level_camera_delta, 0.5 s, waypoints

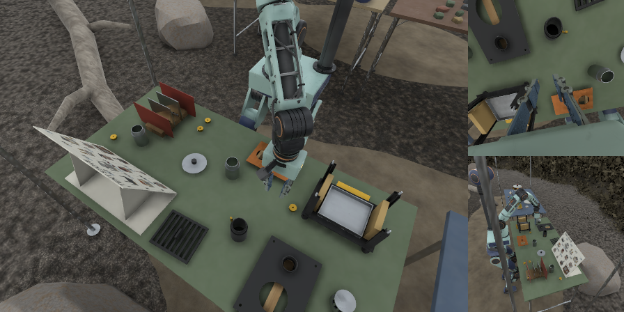R 126 678 389, 0 100 1, -85 -1 52, 36. Base. Camera 866, 0 80 60, 100 0 0

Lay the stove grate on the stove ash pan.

R309562453499496499500 B500500500
